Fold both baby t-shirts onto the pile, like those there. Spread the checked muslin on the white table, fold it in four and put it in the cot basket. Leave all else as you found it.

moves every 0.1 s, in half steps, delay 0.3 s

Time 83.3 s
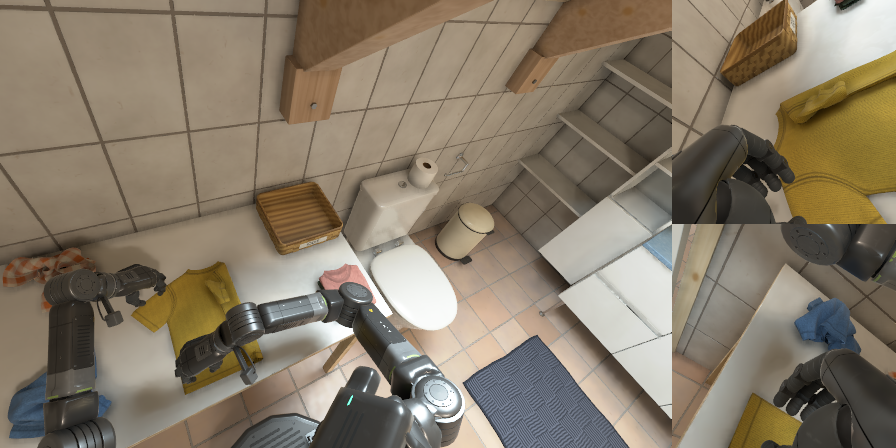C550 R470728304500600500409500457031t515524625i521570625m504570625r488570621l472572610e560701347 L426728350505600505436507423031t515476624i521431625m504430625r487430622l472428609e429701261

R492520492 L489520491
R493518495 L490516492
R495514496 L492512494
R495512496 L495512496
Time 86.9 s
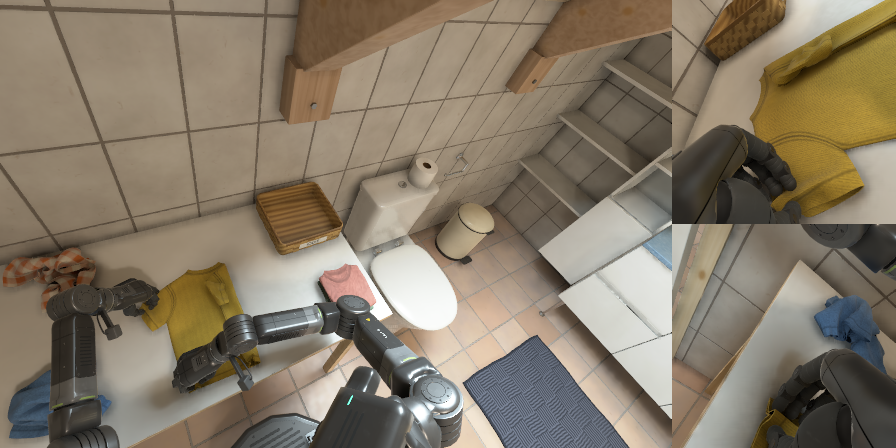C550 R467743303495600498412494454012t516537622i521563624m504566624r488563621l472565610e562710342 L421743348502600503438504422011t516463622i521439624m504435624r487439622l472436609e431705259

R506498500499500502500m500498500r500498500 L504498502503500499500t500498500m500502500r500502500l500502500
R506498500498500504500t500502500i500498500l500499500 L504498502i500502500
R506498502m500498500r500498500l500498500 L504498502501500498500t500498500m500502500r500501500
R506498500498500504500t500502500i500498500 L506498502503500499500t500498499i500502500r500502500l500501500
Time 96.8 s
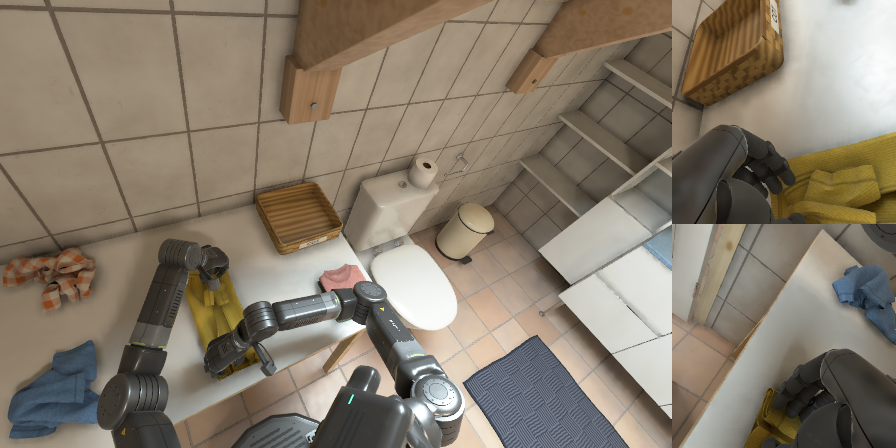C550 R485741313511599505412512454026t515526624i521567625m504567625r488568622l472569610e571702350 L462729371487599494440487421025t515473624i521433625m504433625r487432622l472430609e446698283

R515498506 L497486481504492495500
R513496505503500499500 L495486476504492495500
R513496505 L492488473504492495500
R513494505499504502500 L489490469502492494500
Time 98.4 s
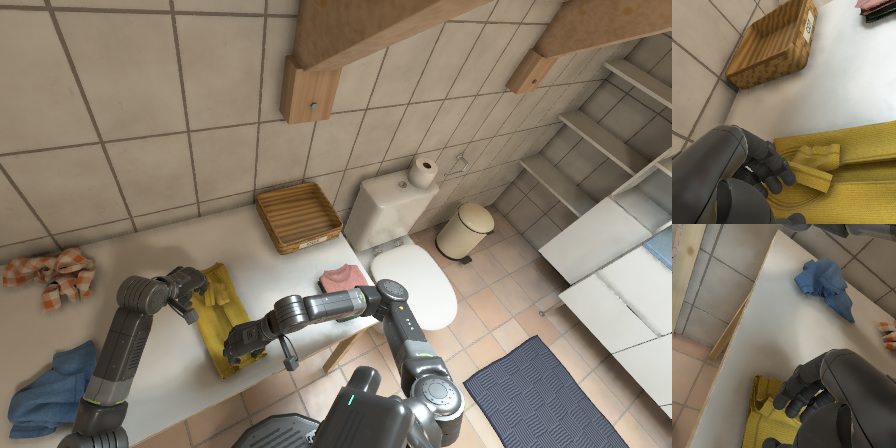C550 R495730317502600500404502473026t515526624i521567625m504567625r488568622l472569610e587702353 L455721350501600503457503410025t515473624i521433625m504433625r487432622l472430609e433708260

L503498499
Rl500501500 L503498497t500501500
R504498502500504500500 L506498485500496500500
R507498505499510502500i500501500m500501500r500501500 L512500472500494500500i500499500m500499500
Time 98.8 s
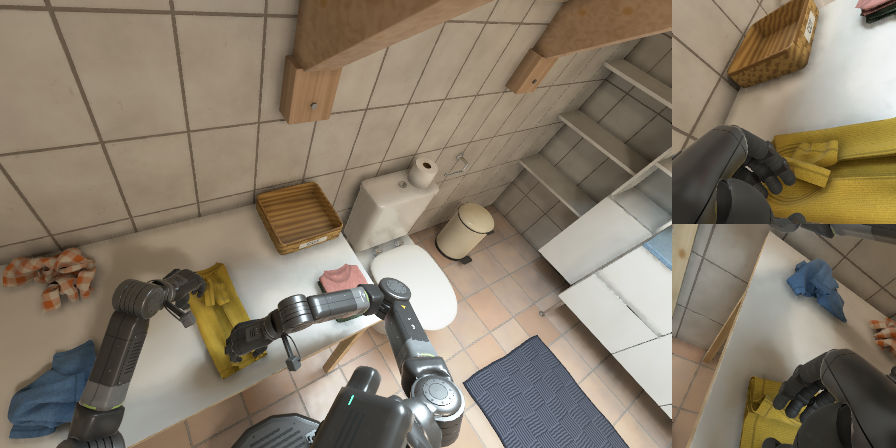C550 R496728317500600500403500475026t515526624i521567625m504567625r488568622l472569610e588700353 L454721349501600503457504410025t515473624i521433625m504433625r487432622l472430609e433709258

R510498506499514502500 L515502463500490500500
R513498505499516502500t500499500l500501500 L516502461501490498500r500499500l500499500
R512498507499518502500 L517502459499488497500
R511500509499520502500i500501500m500501500r500501500 L520504458499488497500t500501500i500499500m500499500l500499500
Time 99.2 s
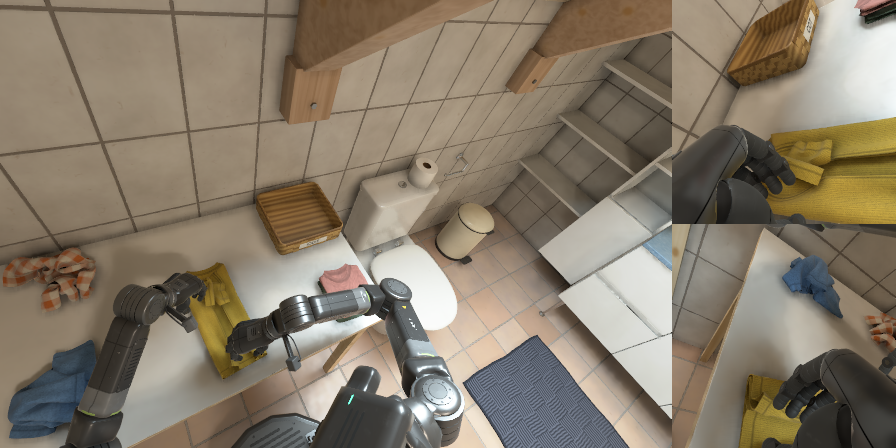C550 R496729318500600499402500479027t515526624i521567625m504568625r488568622l472570610e589701353 L456721345501600503460504409026t515474624i521433625m504432625r487432622l472430609e432710256

R513500510497520501500 L521506455498488499500
R514500508497520501500t500499500l500501500 L521506455499486497500t500502500r500499500l500499500
R513500510499522502500 L521506455499484497500
R511500509499524502500i500501500m500501500r500501500l500501500 L523506455499484497500i500499500m500499500l500499500
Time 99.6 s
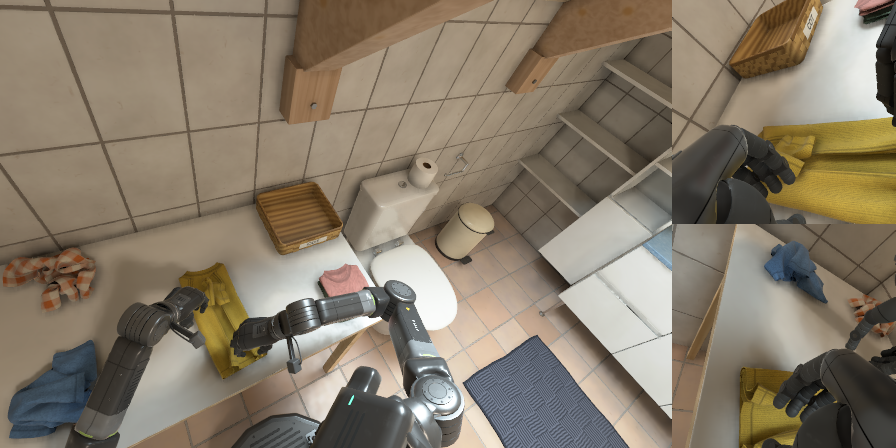C550 R498729320499600499400498493028t515525624i521568625m504569625r488569622l472571610e592702353 L459723337503600504468504405028t515474624i521432625m504431625r487431622l472429609e431713249

R511500509497524501500 L523506455498486499500
R510500508497526501500t500499500i500501500m500501500r500501500l500501500 L522508457499484497500r500499500l500499500
R510500506499526502500 L523510462499484497500
R508502506499526502500t500498500i500501500m500501500r500501500l500502500 L523510462499482497500t501501500i500499500m500499500r500499500l500498500
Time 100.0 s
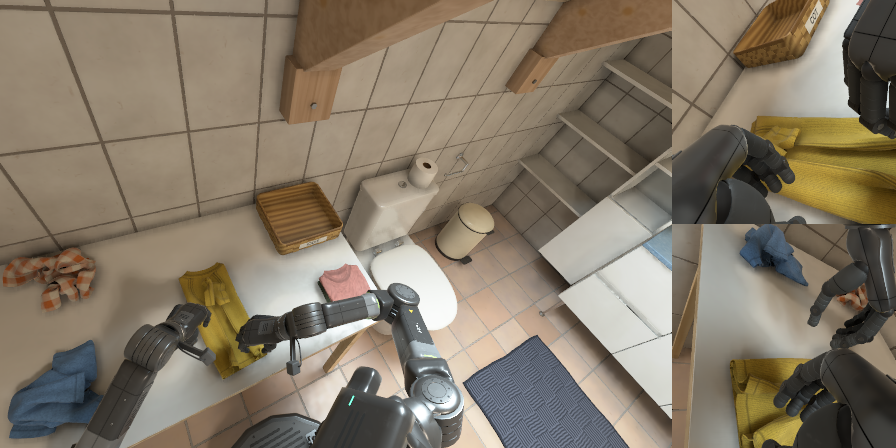C550 R501729322497600497400497509030t515525624i521569625m504569625r488570622l472572610e596703352 L464724328504600503479504402030t514476624i521431625m504430625r487430622l472428609e431716241

R507502505498526499500 L519510465500484500500
R505502504497524501500 L519510469501484498500
R503502503499518502500 L522512473501488498500t500501500
R503504503502512501500 L525512476500490500500
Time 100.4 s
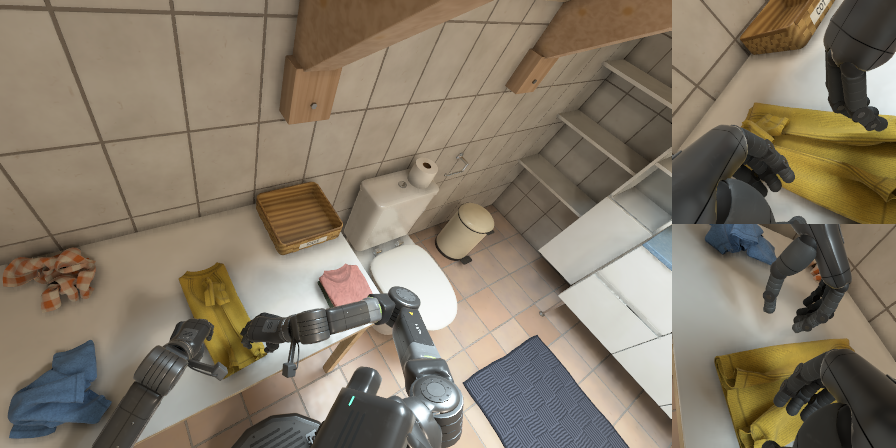C550 R503730324496600497405497530032t514523624i521570625m504571625r488571622l472573610e597706350 L468727319505600504492504400032t515477624i522430625m504429626r487429622l472427609e432719233

R501506503502508501500 L529512482500492500500
R500508504502508501500 L535514484500492500500
R502510505500508500500 L535514489500492500500
R503510503500508500500 L532516490500492500500
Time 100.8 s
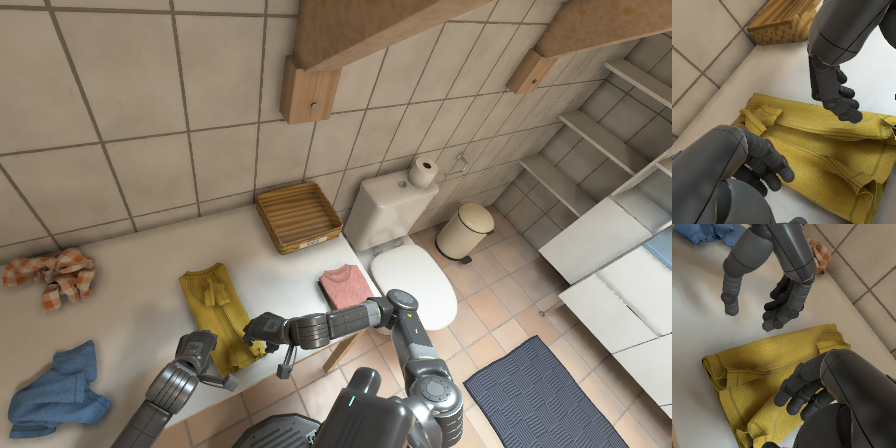C550 R503730325495600497408496539033t514523624i521571625m504571625r488571622l472574610e596708349 L472729314505600505500505400033t515477624i522429625m504429626r487429622l472426609e434722230

R502512501499508502500 L526514494502492501500
R500512500501508503500 L521516496500492500500
R500512500 L514516497500494500500
R500512500500504500500 L509514499500496500500
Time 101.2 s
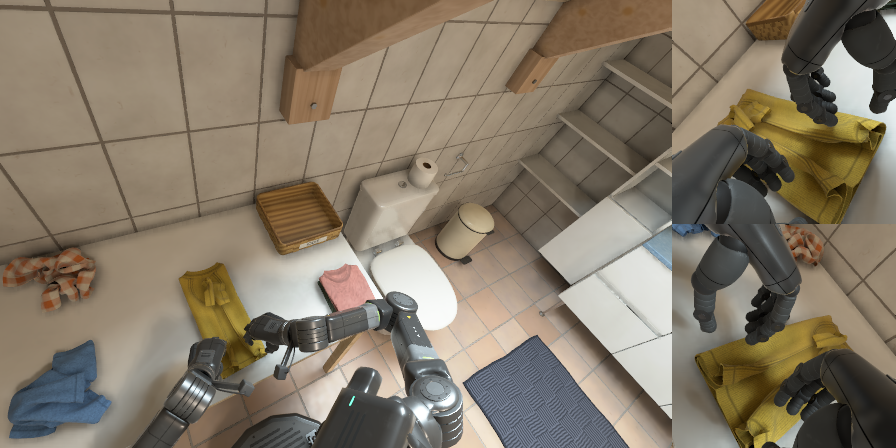C550 R503733326494600497411496545033t514523624i521571625m504571625r488571622l472574610e597710348 L480733312505600506507506400033t515477624i522429625m504429626r487429622l472426609e439726230

R502514501 L504516500
R502514501 L502516501
R502516501e507500499 L502516501
R500516500 L502516501
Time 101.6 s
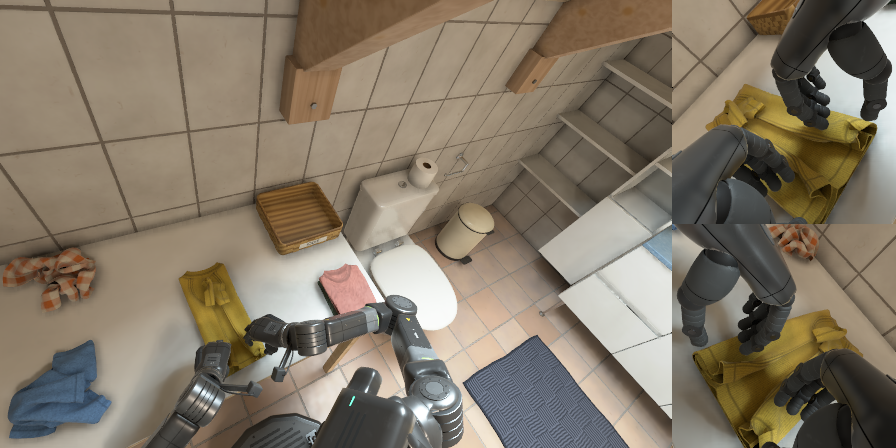C550 R503736326493600498412495548033t514523624i521571625m504571625r488571622l472574610e597711347 L482736312505600506510505401033t515477624i522429625m504429626r487429622l472426609e441728230

R500516500 L500516500
R501514498 L500514500
R501514498 L502512501
R501512498 L503510499
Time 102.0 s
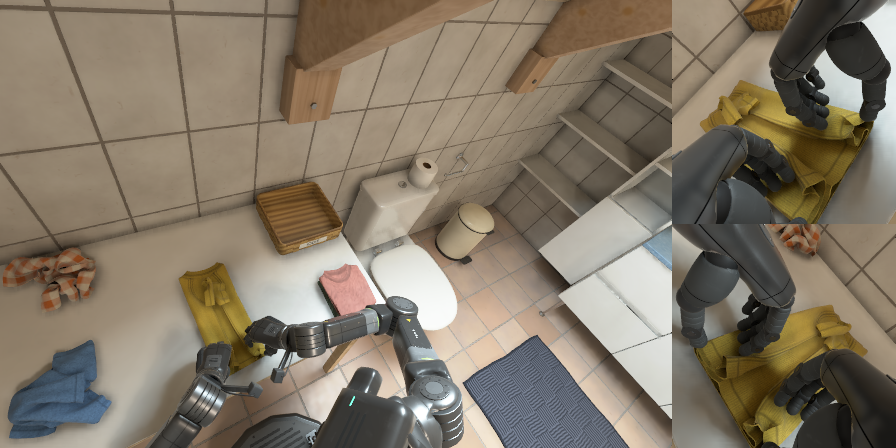C550 R503739326493600498412495548033t514523624i521571625m504571625r488571622l472574610e598712346 L482740312505600506510505401033t515477624i522429625m504429626r487429622l472426609e442729228

R502506501 L501506498
hold
hold
hold
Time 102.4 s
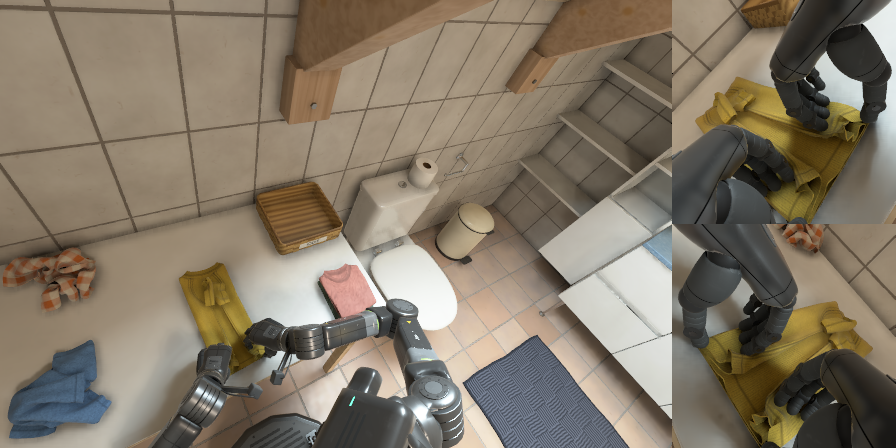C550 R503742326493600498412495548033t514523624i521571625m504571625r488571622l472574610e599713345 L482742312505600506510505401033t515477624i521429625m504429625r487429622l472426609e442730226

Lm501500500
hold
R500500500 Li499500500r500499499
R499500502
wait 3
Rt501501500r500496500l500496500 Lt500498500i500501500m500501500r500504501l500505500
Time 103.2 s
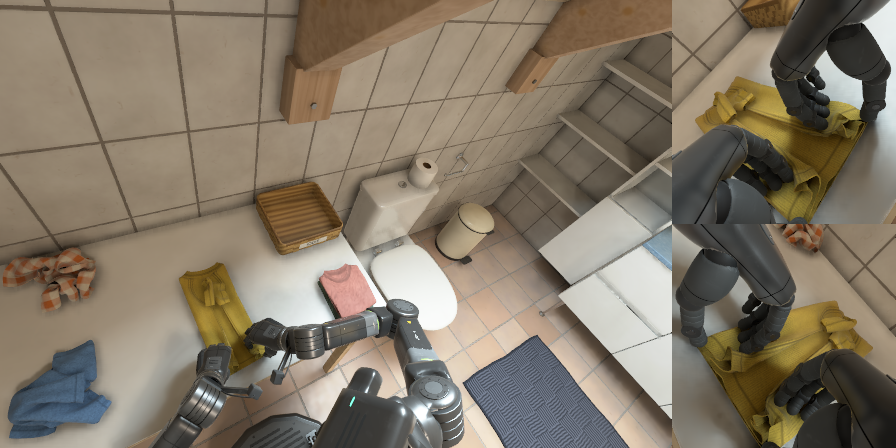C550 R503742326493600498412495548033t514523624i521570625m504571625r488571622l472574610e599713345 L482742312505600506510505401033t515477624i521429625m505429625r487428621l472426609e442730226

R500500500t501506500i500498500m500499500r500495500l500494500 L499500502t500494499i500504499m500502499r500507501l500506500
Rt501510498i500496499m500498499 L499502502t501490498i500506499m500503499
R499500502502500501500t501511498i500495499m500497499r500497500 Lt501489498i500506499m500503499l501503500
Rt501508498i500495499m500497499r500497500l500498500 L499502502502500501500r500502500
R500502500t500505499m500497500 Lt500495499i500503499m500503500r500502500l500503500
R500500500i500497500r500498500l500498500 Lt500497499i500503499m500503500r500503500
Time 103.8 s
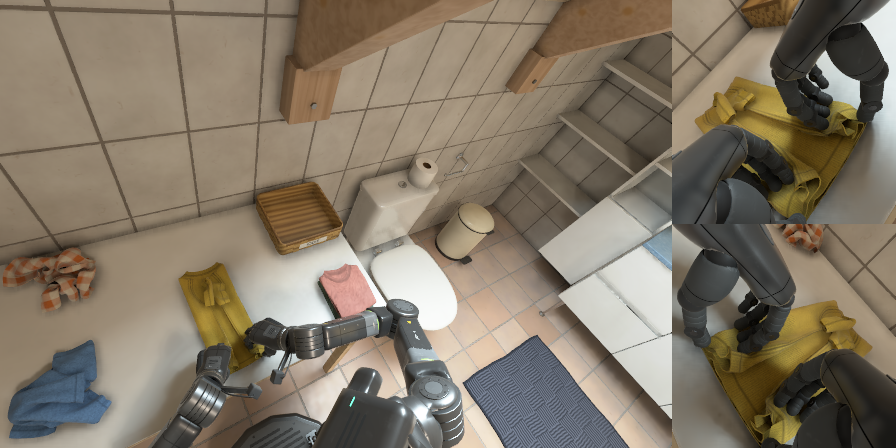C550 R503742326493600498412495548027t515528624i521569625m504570625r488567622l472569610e599713345 L482743312505600506510505401025t515472623i521432625m505431625r487434622l472432609e442730226

Rt500502500m500498500r500498500l501498500 Lt500497499l500503500
R499500502501500503500t500503500i500497500m500498500r500498500l501497500 Li500502500m500502500
Rm500498500r500498500 L499500502502500501500i500502500r500501500
Rt500503499i500497499m500498500r500498500l500498500 Lm500502500r500501500l500501500
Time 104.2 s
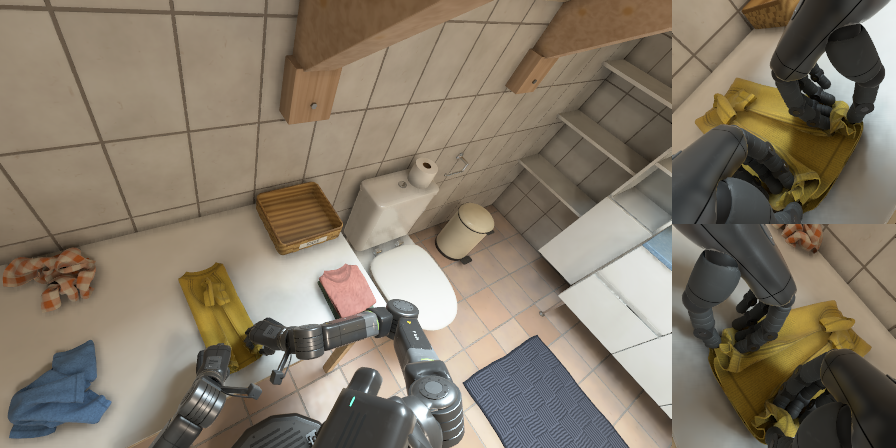C550 R502743326493600499412494548015t516535622i521564624m504566624r488564622l472567610e599713345 L482743313504600507510506401014t516464622i521437624m505434624r487436622l472435609e442730225

R502498501t500503499m500497500r500498500l500498500 L500500500503500499500t500498500i500502500r500502500
R501500503501500503500r500498500 L500500500503498499500m500502500l500501500
Ri500498500 Li500502500l500501500
R500500500501500503500l500499500 L499498502502500501500t500498500i500502500r500501500l500502500
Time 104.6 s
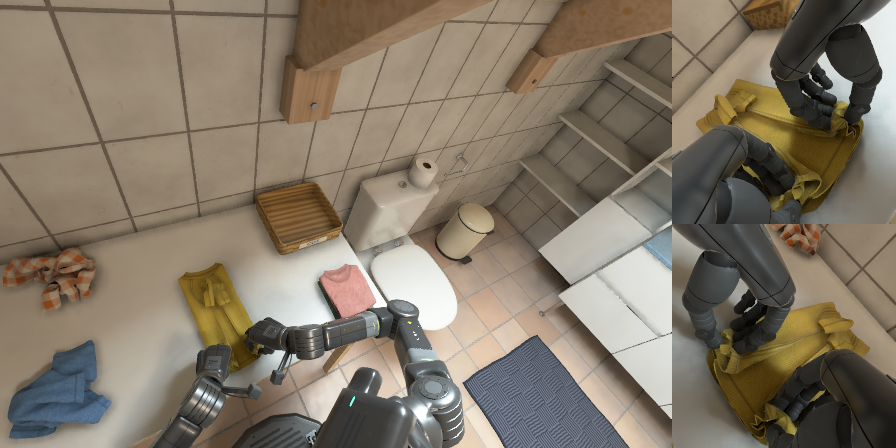C550 R502743327492600499412493548011t516538622i521562624m504564624r488562622l473564610e600714345 L481743313504600508510507401010t516463621i521439624m505436624r487438622l473437609e442730225

Rm500499500r500499500 Li500502500m499502500r500502500
R499498502501500503500t500502500i499498500l500499500 L499500502504500502500i500502500
Lt499498499i500502499m500502500r500502500l500502500
Rm500499500r500499500l500499500 Lt499497499i500503499m500502500
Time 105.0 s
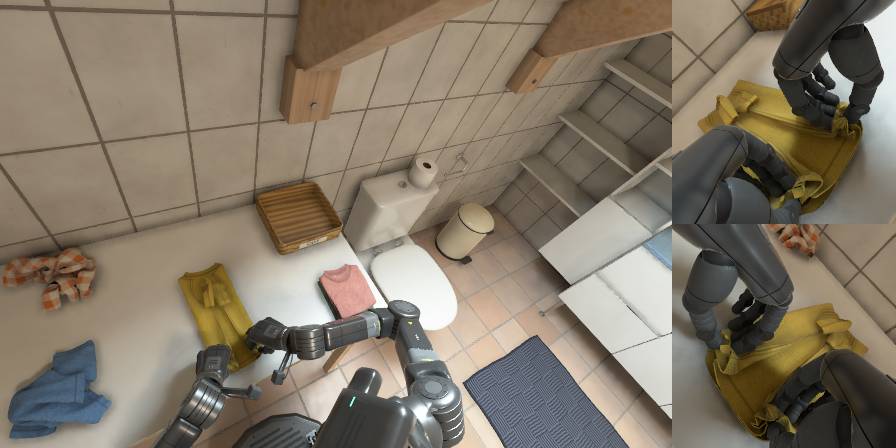C550 R502743327490599500412491547007t516539621i521560624m504562624r488560622l473562610e601714344 L481743313504599509510509401008t517461622i521440624m505437624r487440622l472438609e443730224

Rt500502500i500498500m500498500l500498500
R500500500r500498500 Lt500498500i500502500
Rt500502500i500498500 Lr500501500
Rt500503499i500497499m500498500r500498500l500498500 Lt500498500l500501500
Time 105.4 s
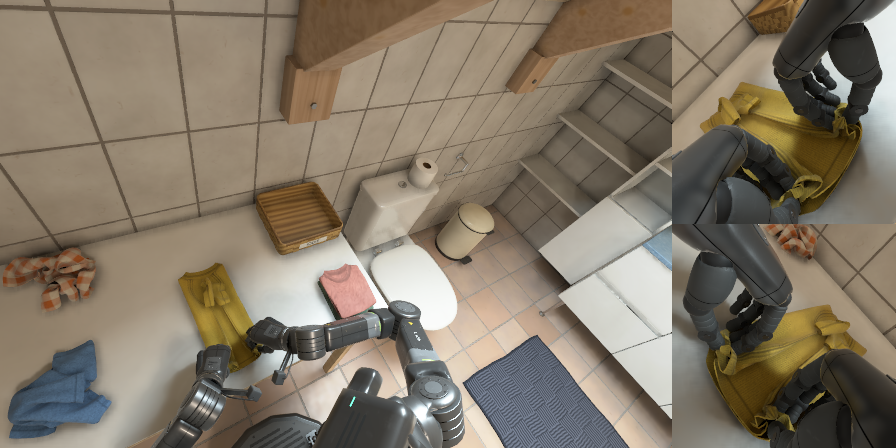C550 R502743327489599500412490547004t516541622i520559624m504560624r488558622l473560610e601714344 L481743313504599511510511401004t516460621i521442624m504439624r487442622l472441609e443730224

Lt500497499i500503499m500502500r500502500
Ll500501500
Rr500499500 Lt500497499
Rm500499500 Lm500502500l500501500
hold
R500498500 L500498500t500497499
R499490502 L497490501e491492505
R497482503 L497482503e489490511
R496474505500502500500 L493476506i500503499r500501500e489492517
R496474505 L494472508498502499500t500497499
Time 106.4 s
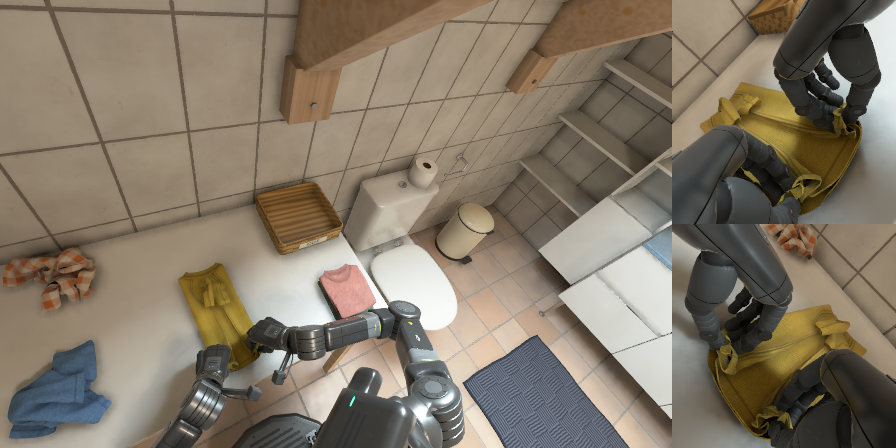C550 R502743327489599500412490547001t516542622i521557624m504558624r488556622l472558610e601714344 L481743313504599511510511401003t516459622i521442624m504441625r487444622l472443609e443730224

R493470506 L494470510
R492468508499500497500 L491468511
R492468510 L488468512498500499500
R491468511499500497500 L490468513
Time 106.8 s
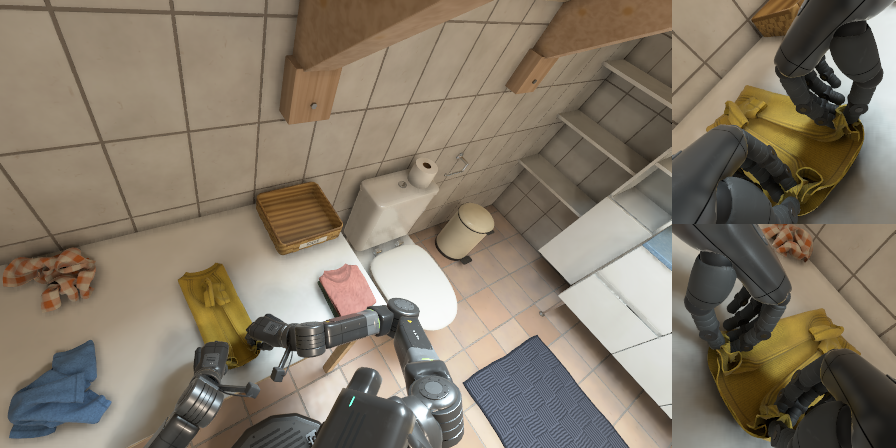C550 R501738328489599500413490548001t516542622i521557624m504558624r488556622l472558610e599713346 L480739314504599510510510401002t516459622i521442624m504442625r487445622l472443609e440728227

R488468512 L489468515498500499500
R487468514499502497500 L489468517
R487468514 L486466518497502501500
R487468516 L486468518
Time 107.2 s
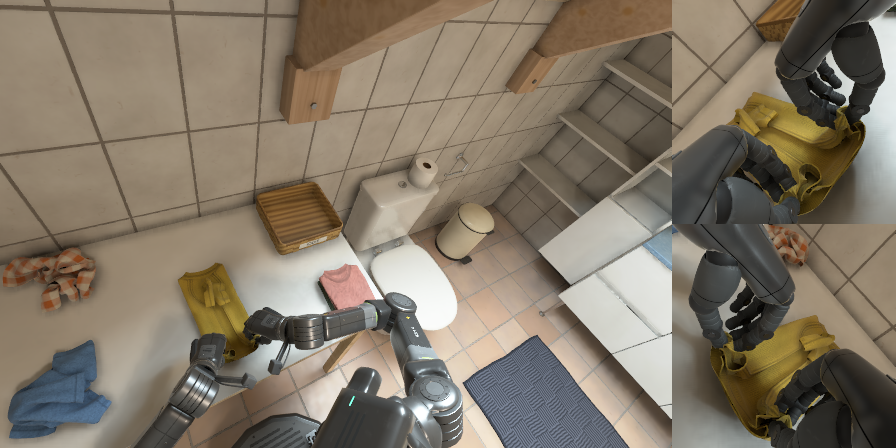C550 R499731331491600499413492548001t516542622i521557624m504558624r488556622l472558610e594709349 L478732317504599509509509401002t516459622i521442624m504442625r487445622l472443609e438725234

R486470518499500497500 L484468522498502499500
R484470522e481474514 L484470523498500499500
R483470525 L480470526498500499500
R482470527499502497500 L479470528497502501500
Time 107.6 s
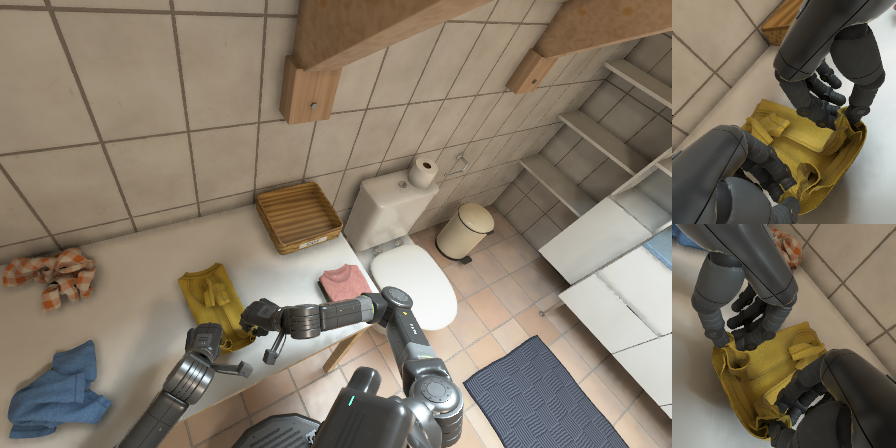C550 R496726333492600499413493549001t516542622i521557624m504558624r488556622l472558610e591706350 L475726321504600508508507401002t516459622i521442624m504442625r487445622l472443609e437723239

R479470530 L478470532497502501500
R475470535 L476470536
R473470539498502499500 L476470537498500499500
R473472539 L475472539
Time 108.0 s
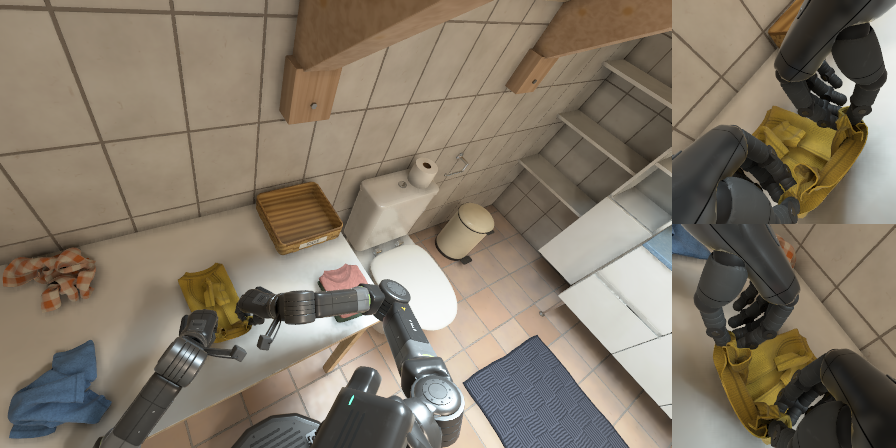C550 R493720339494600498413495549001t516542622i521557624m504558624r488556622l472558610e587701353 L471720326505600506508505400002t516459622i521442624m504442625r487445622l472443609e435719246

R472476540499500497500 L472476540497502501500
R473480543 L472480540
R474484541501502498500 L472484540498502499500
R475490539499502497500 L475490539498500499500
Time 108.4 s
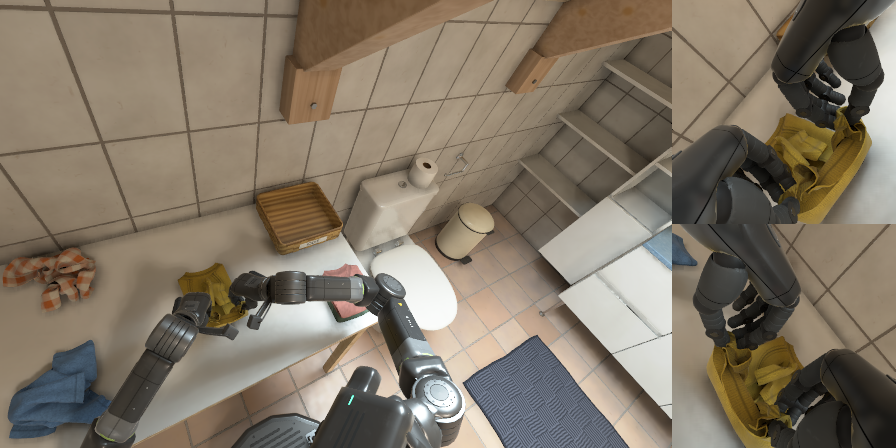C550 R487715346495600497414497550001t516542622i521557624m504558624r488556622l472558610e582697354 L465715334505600504507503400002t516459622i521442624m504442625r487445622l472443609e434714253

R476498537 L477496538497500501500
R476502537 L477502538
R477508538500502500500 L476508537497502501500
R478512536499502497500 L478514536
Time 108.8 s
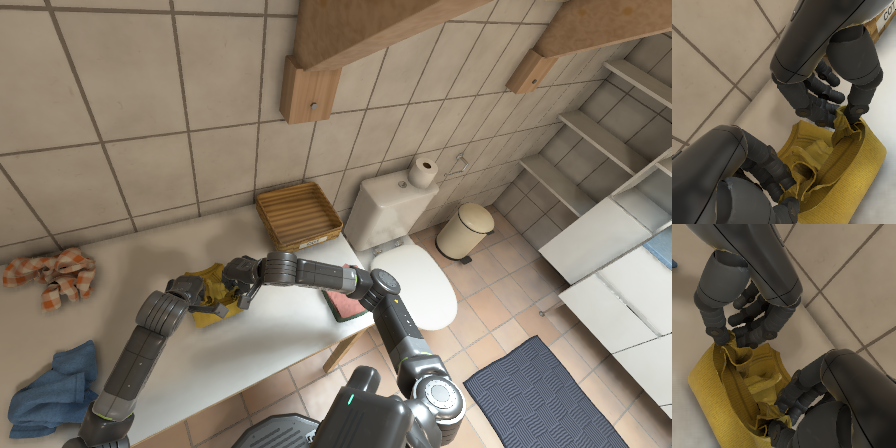C550 R481712355497600496414500551001t516542622i521557624m504558624r488556622l472558610e576693355 L459712343505600502506501400002t516459622i521442624m504442625r487445622l472443609e434710259

R478516536 L478516536
R479518535 L479518535500500500500
R480520533500502500500 L480518533498502499500
R483520530499502497500 L483518530
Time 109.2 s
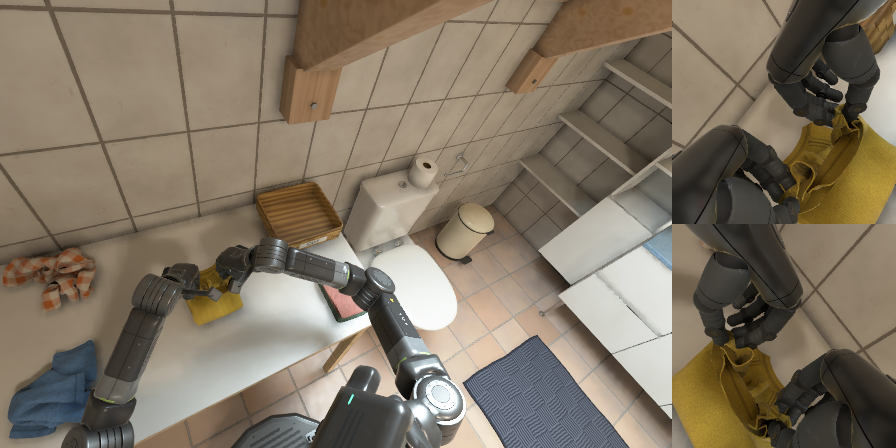C550 R476714363499600495414501551001t516542622i521557624m504558624r488556622l472558610e572692354 L454714351505600499505499400002t516459622i521442624m504442625r487445622l472443609e435707264

R485518526 L485518526499500502500
R487518525 L487520525497500501500
R489520521500500500500 L489520521
R489524521499502497500 L490522520
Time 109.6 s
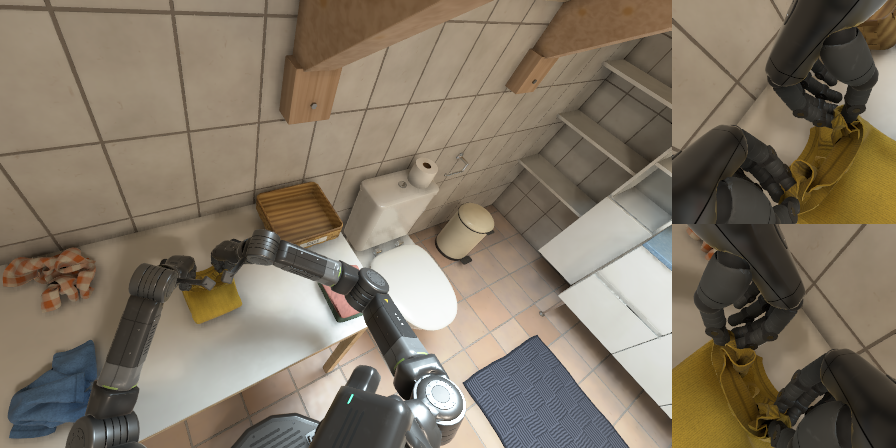C550 R471718370500600494415503552001t516542622i521557624m504558624r488556622l472558610e568692353 L450718358506600498504498400002t516459622i521442624m504442625r487445622l472443609e437706267

R490526520e484496496 L490524520499502502500
R490524518 L492524518
R494524515500500500500 L493522517
R495524513 L495524513498500499500
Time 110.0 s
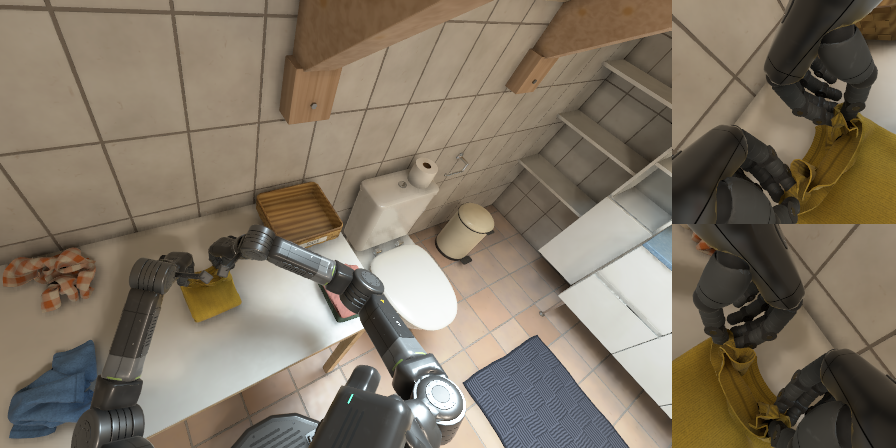C550 R469723376501600493415505552001t516542622i521557624m504558624r488556622l472558610e564692352 L447723363505600496504496400002t516459622i521442624m504442625r487445622l472443609e438706270

R494524510500500500500 L494524510
R496522509499502497500 L495522511
R496522509 L496522509
R497516507 L498518506499500502500
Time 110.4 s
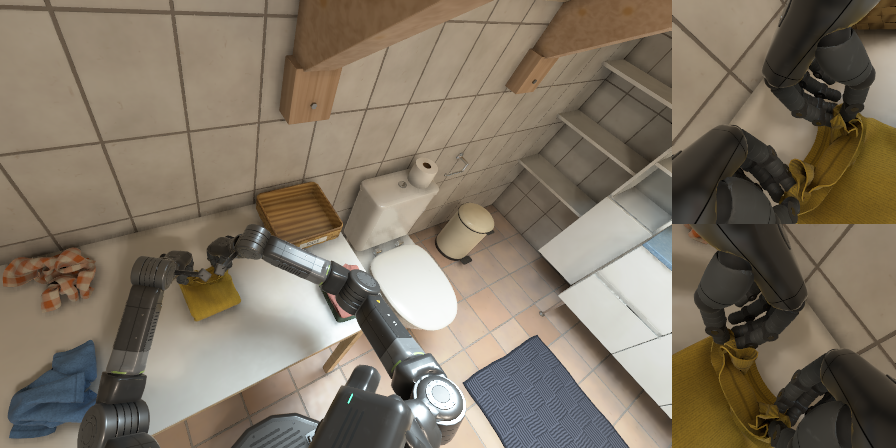C550 R467729379502600493415506552001t516542622i521557624m504558624r488556622l472558610e562692351 L445729367505600495503495400002t516459622i521442624m504442625r487445622l472443609e440706272

R498510504 L498510504
hold
R503498499 L501496498500500500500
hold
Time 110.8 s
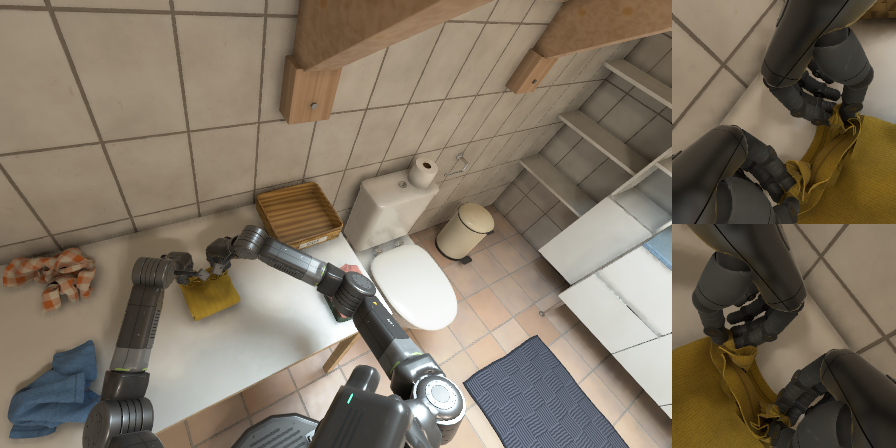C550 R465734381504600492416507553001t516542622i521557624m504558624r488556622l472558610e559693350 L444733369505600494503494400002t516459622i521442624m504442625r487445622l472443609e441706273

hold
L503498499
hold
hold
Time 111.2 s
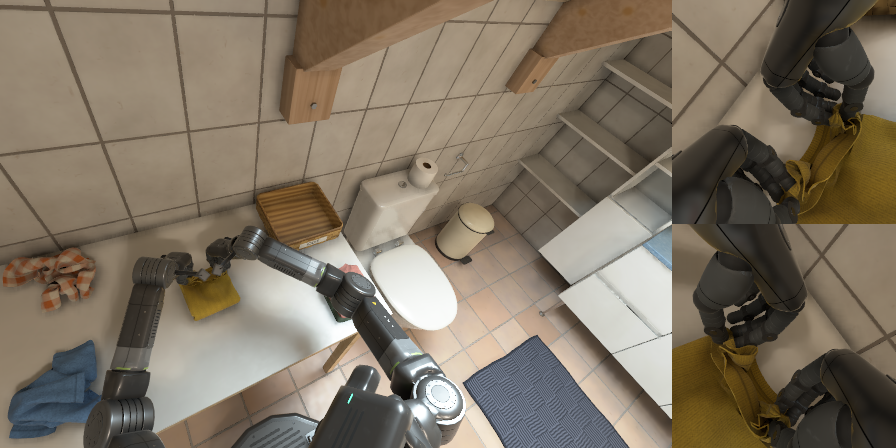C550 R465734381503600492416507553001t516542622i521557624m504558624r488556622l472558610e559693350 L443734369505600494503494400002t516459622i521442624m504442625r487445622l472443609e442706273

hold
R503500499 L501500498
R503502499501500503500 L499502497503500499500
R504504500502500505500 L499504497504500500500
R504504500504500506500 L499504497506500500500
R505506498504500506500 L499506497506500500500
R505506498504500506500 L497506497506500500500
R506504500504500506500 L498504499508500501500
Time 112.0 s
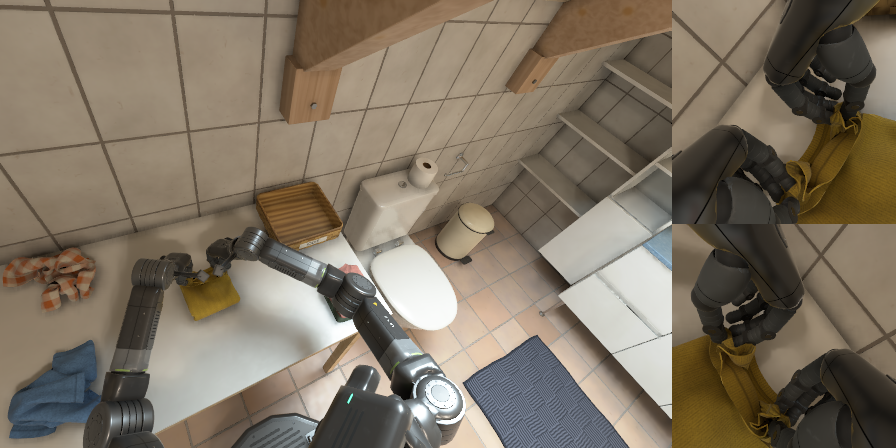C550 R465735382502600493415505553001t516542622i521557624m504558624r488556622l472558610e560694350 L443735369506600495503495400002t516459622i521442624m504442625r487445622l472443609e441707272

R504504500504500506500 L500504500508500501500
R503502499504500506500 L501504498508500501500
R503500499504502506500 L499500497509500499500
R503498499504502506500 L498498499509500499500
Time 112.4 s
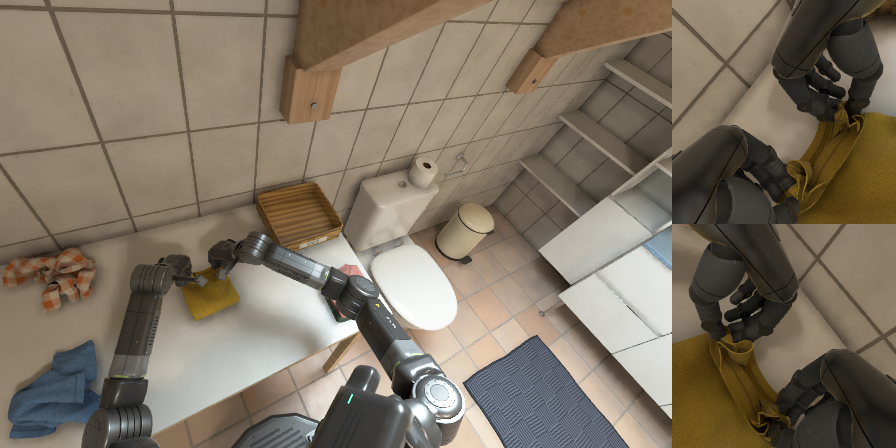C550 R466736382498600496415500553001t516542622i521557624m504558624r488556622l472558610e563697350 L442736369505600500503500400002t516459622i521442624m504442625r487445622l472443609e441709270

R503498499504500506500 L500498500506500500500i500503500
R503498499504500506500t500500501i500499500m500501500r500501500l500501500 L500498500506498500500t500499500i500502500r500498500l500499500
R502498501504500506500t499493502i500503501m500504501r500506500l500505500 L500496500506498500500t499506502i500497501m500497501r500494500l500494500
R502498501504500506500t499488503i500506502m500506501r500509500l500509500 L500498500506500500500t499511503i500494501m500494501r500491500l500492500
